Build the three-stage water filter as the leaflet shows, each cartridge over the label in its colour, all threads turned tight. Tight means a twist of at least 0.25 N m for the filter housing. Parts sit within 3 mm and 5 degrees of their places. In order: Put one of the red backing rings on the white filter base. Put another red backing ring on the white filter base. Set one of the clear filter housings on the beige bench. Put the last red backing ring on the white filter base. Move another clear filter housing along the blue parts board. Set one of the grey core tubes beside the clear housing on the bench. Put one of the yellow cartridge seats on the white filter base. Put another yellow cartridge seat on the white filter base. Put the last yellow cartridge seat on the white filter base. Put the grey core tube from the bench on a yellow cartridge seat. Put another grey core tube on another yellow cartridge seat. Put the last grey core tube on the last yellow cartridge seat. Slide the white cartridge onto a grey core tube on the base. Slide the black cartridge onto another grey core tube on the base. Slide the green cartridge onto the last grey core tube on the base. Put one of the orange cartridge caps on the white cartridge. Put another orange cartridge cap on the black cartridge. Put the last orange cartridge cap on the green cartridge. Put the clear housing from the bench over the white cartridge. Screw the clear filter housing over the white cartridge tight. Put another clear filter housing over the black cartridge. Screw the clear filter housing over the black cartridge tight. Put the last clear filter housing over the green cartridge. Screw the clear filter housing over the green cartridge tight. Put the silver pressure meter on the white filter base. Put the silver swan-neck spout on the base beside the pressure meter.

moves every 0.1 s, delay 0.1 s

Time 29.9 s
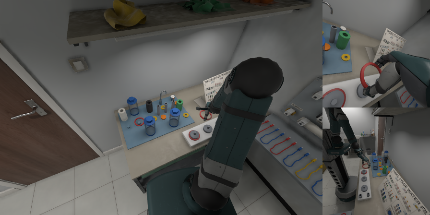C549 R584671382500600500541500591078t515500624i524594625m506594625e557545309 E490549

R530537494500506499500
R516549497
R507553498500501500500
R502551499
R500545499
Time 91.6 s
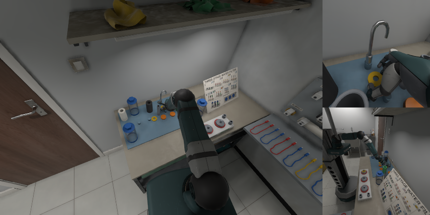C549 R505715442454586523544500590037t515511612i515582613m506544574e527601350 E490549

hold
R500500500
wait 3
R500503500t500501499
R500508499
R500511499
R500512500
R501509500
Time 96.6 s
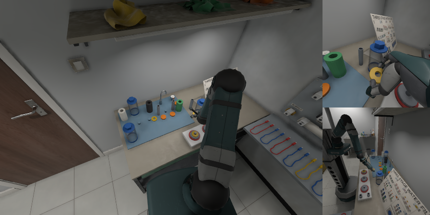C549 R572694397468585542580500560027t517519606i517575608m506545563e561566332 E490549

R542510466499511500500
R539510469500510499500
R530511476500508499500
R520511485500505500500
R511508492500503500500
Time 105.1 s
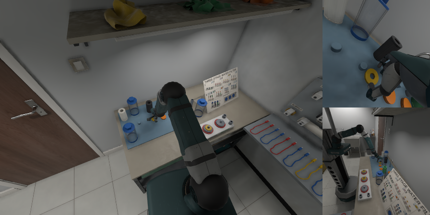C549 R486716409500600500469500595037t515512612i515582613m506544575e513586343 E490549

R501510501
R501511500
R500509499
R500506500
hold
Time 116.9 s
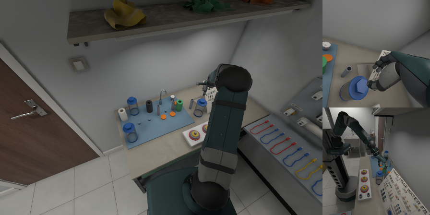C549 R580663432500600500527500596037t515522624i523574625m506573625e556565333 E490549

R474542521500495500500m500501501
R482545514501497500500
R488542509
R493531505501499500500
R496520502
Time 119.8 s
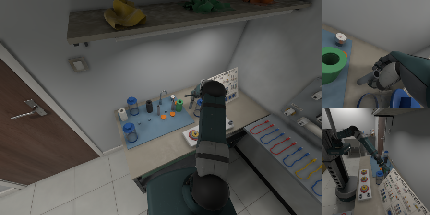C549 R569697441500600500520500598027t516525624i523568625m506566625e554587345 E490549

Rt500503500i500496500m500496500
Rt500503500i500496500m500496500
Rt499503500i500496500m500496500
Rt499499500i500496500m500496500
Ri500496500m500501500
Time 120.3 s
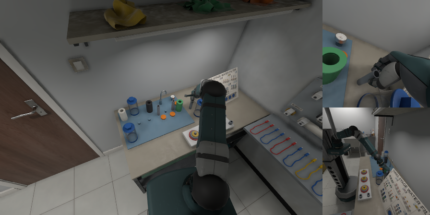C549 R569697441500600500520500598020t515527624i524563625m506562625e554587345 E490549

Ri500495500
Ri500497500
Rt501507499i500499499m500496499
Rt501511498i499498499m500494499
Rt501509498i499499499m500495499
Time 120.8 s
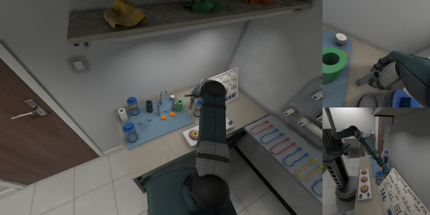C549 R569697441500600500520500598019t515527624i524561625m506561625e554587345 E490549

Rt501508498i499496499m500496499
Rt501509498i499495498m500495498
Rt501510498i499494498
hold
hold
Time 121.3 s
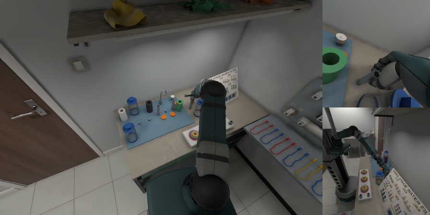C549 R569697441500600500520500598018t515528624i523561625m506561625e554587345 E490549

R500484497
R500467492
R500456483500501500500t501511497m500495498
R499457474
R498466464
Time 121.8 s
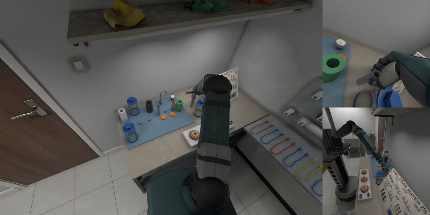C549 R569681434500600501520499598018t515528624i523561625m507561625e553572338 E490549

R498478455499501500500t501513496i499494498m499494497
R498488450499502500500t501514496i499493498m499493497
R498494448t501515496
R497497447499502500500
R497498446499502500500
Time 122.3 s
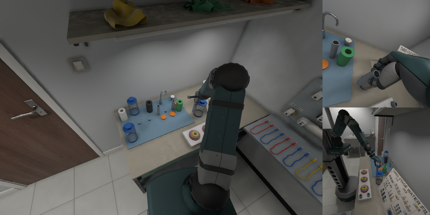C549 R568674408500600500523500597017t515529624i523561625m506560625e552554324 E490549

R497498447499502500500
R497498447499502500500
R497498447499503500500
R497498447500503500500
R498499452500503500500
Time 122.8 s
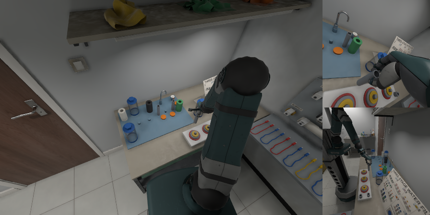C549 R566673380500600501527499596017t515529624i523561625m506560625e550544310 E490549

R498501458499502500500
R498503471
R499505482499501500500t500509497i499495498m500495498
hold
hold
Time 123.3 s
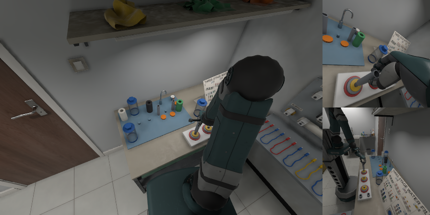C549 R565674367500600500530500596017t515528624i523560625m506560625e550541305 E490549

R500500500t500510498
hold
hold
hold
hold
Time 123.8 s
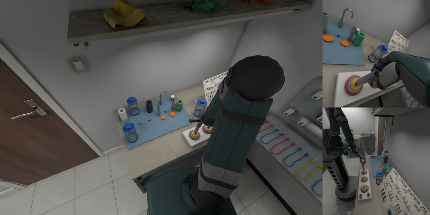C549 R565674367500600500530500596018t515528624i523560625m506560625e550541305 E490549

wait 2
R501504500
R502509500
R501511500
R500510500
R500509499
R500510499
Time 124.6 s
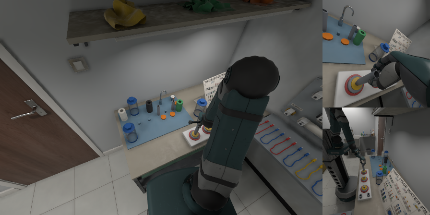C549 R565679366500600500530500596018t515528624i523560625m506560625e552544310 E490549

R500509500
R500507500
R500503500
hold
hold
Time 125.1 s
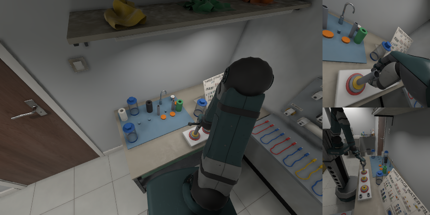C549 R565682366500600500530500595018t515528624i524561625m506560625e552545312 E490549

Rt500505499i500498500m500497499
Rt500501500i500499500m500499500
Rt500498500i500502500m500502500
Rt500496500i500504500m500504500
Rt500490500i500512500m500513500
Ri500512500m500513500
Rt500496500m500509500
Ri500503500
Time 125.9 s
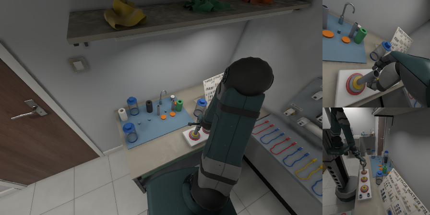C549 R565682366500600500530500595040t515518624i524573625m506574625e552546312 E490549

hold
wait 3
R500483500
R500466501
R498455505500499500500
R494457512500498500500
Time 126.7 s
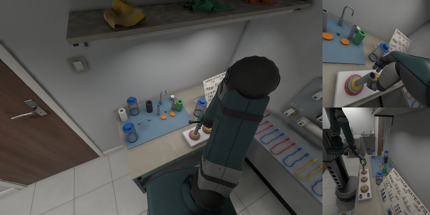C549 R565673367500600500530500596040t515519624i524573625m506574625e549539302 E490549

R487475527500495500500
R481496540500493500500
R477509547499492500500
R475513548500492500500
R474514546501493500500
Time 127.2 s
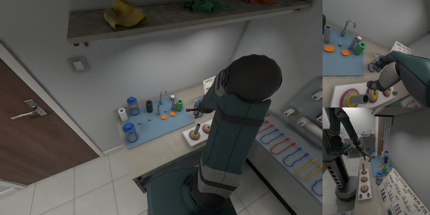C549 R557666384500600499519501598040t515519624i524573625m506574625e546542308 E490549

R474514545501493500500
R473515546501493500500
R473515546501494500500
R473514545501494500500
R472514545501495500500
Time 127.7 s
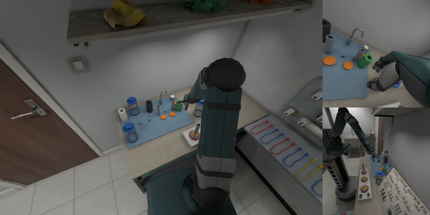C549 R544674408500600499507501600040t515519624i524573625m506574625e542554325 E490549

R472514544501495500500
R473514543500495500500
R475515539501496500500
R478516534501497500500
R484514523501498500500
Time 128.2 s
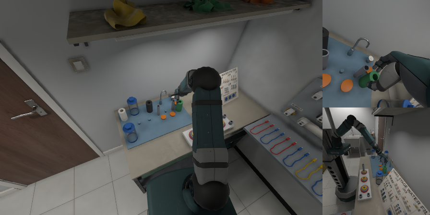C549 R531681430500600499498501600040t515519624i524573625m506574625e536570338 E490549

R491511512501499500500
R496506504
hold
hold
hold
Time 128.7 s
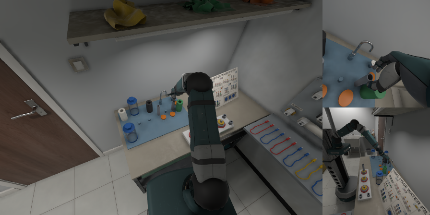C549 R527685435500600500496500600039t515519624i524573625m506574625e535574341 E490549

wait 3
R501504500
R501508500
R501512500
R500514500
R500514500
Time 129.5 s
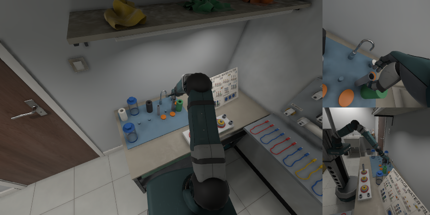C549 R528689435500600500496500600039t515519624i524573625m506574625e535577342 E490549

R500512500
R500510500
R500506500
hold
hold
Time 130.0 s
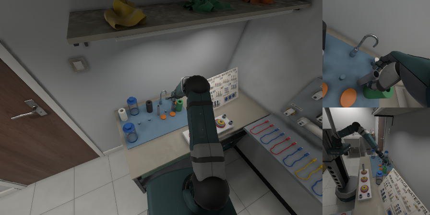C549 R528694435500600500496500600039t515519624i524573625m506574625e535580344 E490549

hold
Rt500506500i500496500m501496500
hold
Ri500496500m500496500
Rt500505500i500496500m500495500
Rt500504500i500496500
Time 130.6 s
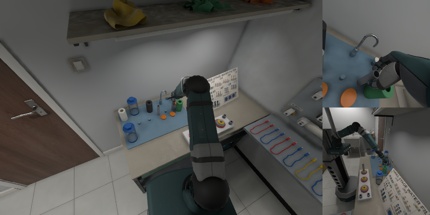C549 R528694435500600500496500600029t515525624i524569625m506569625e535579344 E490549

Rt500504500i500496500m500495500
Rt500504500i500496500m500495500
Rt500504500i500496500m500495500
Rt500499500i500496500m500495500
Rt500503499i500499500m500499500
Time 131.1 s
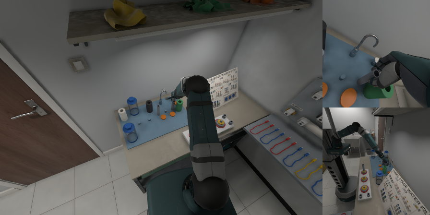C549 R528694435500600500496500600020t515529625i524564625m507563625e535579344 E490549

Rt501510497i500497499m500498498
Rt502517495i499496498m500496497
Rt501517495i499494498m499494497
Rt501515496i499492498m499493498
R500500500
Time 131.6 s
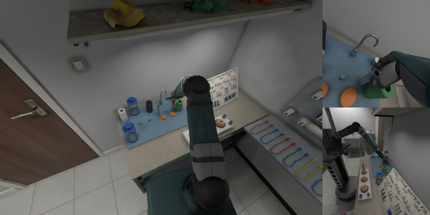C549 R528694435500600500496500600017t516532624i524564625m506563625e535580344 E490549

Rt501513496
Rm500493497
R500491500
R500475500
R500459500
R500450499
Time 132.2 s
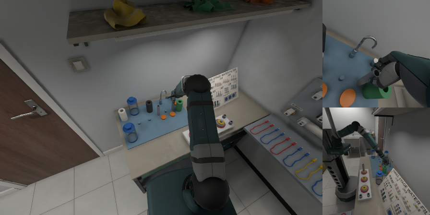C549 R528687435500600500496500600017t516531624i524563625m506563625e535574341 E490549

R500447500
R500446500
R507452495499501500500
R519462487499503500500
R531478478500505500500
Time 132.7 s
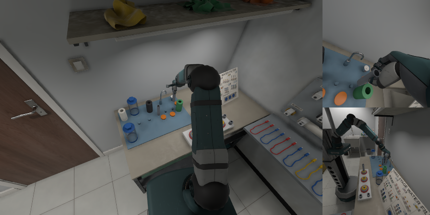C549 R530661434500600500497500600017t516531624i524563625m506563625e537559330 E490549

R539495472500507500500
R541507469500508500500
R542510468500508500500
R543510468499508500500
R543510467499508500500
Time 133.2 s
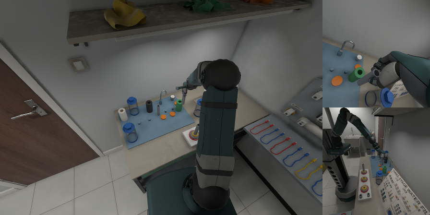C549 R550661418500600501510499599017t516531624i524563625m506563625e544551321 E490549

R543511467500509500500
R542511466500509500500
R542511465499509500500
R541510465499510500500
R541510465500510500500
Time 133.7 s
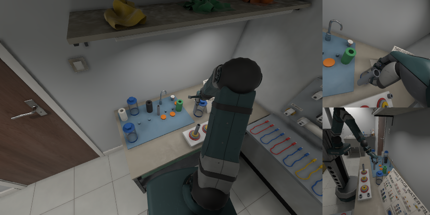C549 R571666400500600500527500596017t516531624i524563625m506563625e552547315 E490549

R541511464500510500500
R539511465500510500500
R535511468499509500500
R528511475499507500500
R519510483500505499500
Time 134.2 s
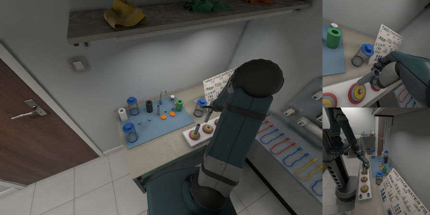C549 R589672383499600500544500590017t516531624i524563625m506563625e560546311 E490549

R511507491
hold
hold
R501500499
hold
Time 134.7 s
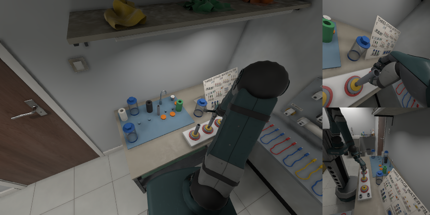C549 R593674380500600500546500589017t516531624i524563625m506563625e561547311 E490549

hold
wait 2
Rt500514496i498492497m500494498
hold
hold
R499504500
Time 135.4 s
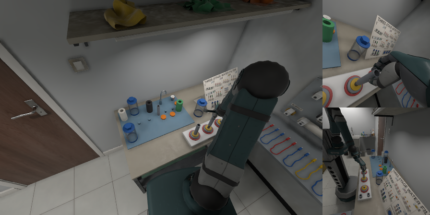C549 R593674380500600500546500589017t515531624i524563625m506563625e561547311 E490549

R498508500
R498509500
R499509500
R500510500
R500511500
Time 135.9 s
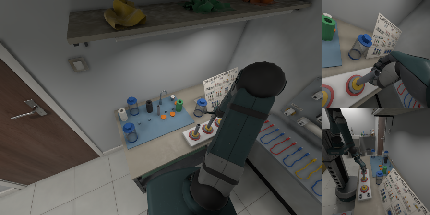C549 R593678380500600501546499589017t515531624i524563625m506562625e563549314 E490549

R500512499
R500512499
hold
R500500500500500500500
hold
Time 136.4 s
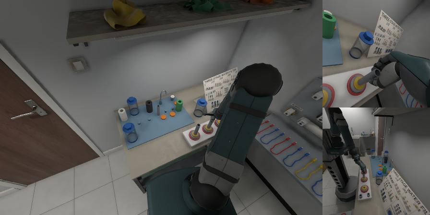C549 R593682380500600500546500589017t514531624i524563625m506563625e564551316 E490549

hold
R500500500t501511497i499494498m500495498
Rt500504499i500498499m500498499
Rt500499500i500501500m500501500
Rt500497500i500503500m500503500
Rt500495500i500505500m500505500
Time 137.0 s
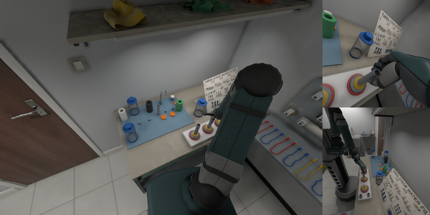C549 R593682380500600500546500589020t514529624i524564625m506564625e564551316 E490549

Rt501489500i500511500m500511500
Rt501491500i500508500m500509500
Rt501494500i500505501m500506500
Rt500499500
hold
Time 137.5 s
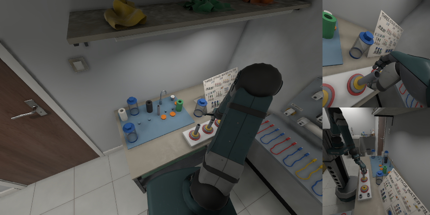C549 R593682380500600500546500589039t515520624i524574626m506574625e564551316 E490549

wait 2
R491489505500498500500
R480480510500495500500
R467485516500492500500
R458496522500489500500
R453503525500488500500
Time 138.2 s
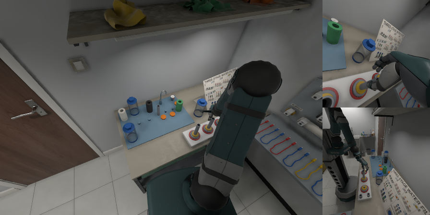C549 R583676385500600500538500592039t515520624i524574626m506574625e557549316 E490549

R451503525500488500500
R449503523500489501500
R449503523500489501500
R449504523500489500500
R449503522500489500500
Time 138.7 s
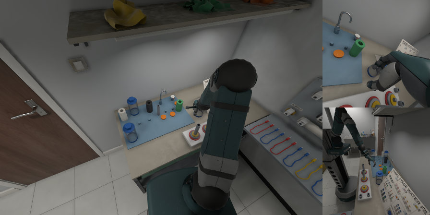C549 R558678397500600500518500598039t515520624i524574626m506574625e547552322 E490549

R449503521500489500500
R449503520500490500500
R448503520501490501500
R448503519501490500500
R448503519500490500500
